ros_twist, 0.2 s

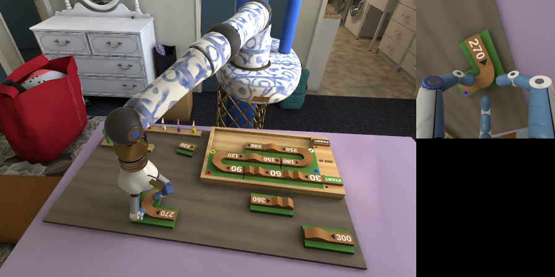R 644 -285 47, -1 0 -100, 51 -86 0, 40, tips 0 -28 133, 24 14 132, -24 14 132. Base. Camera 1018 -97 594, -76 -5 -65, -7 100 0

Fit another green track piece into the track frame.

twist: {linear: {x: -0.004, y: -0.001, z: -0.004}, angular: {x: 0.00, y: 0.00, z: 0.00}}
gripper: {position: 0.040}
thumb: {thumb_x: 0.000, thumb_y: 0.000, thumb_z: 0.000}
index: {index_x: 0.000, index_y: 0.000, index_z: 0.000}
middle: {middle_x: 0.000, middle_y: 0.000, middle_z: 0.000}
cmd_vel: {linear: {x: 0.000, y: 0.000}, angular: {z: 0.00}}
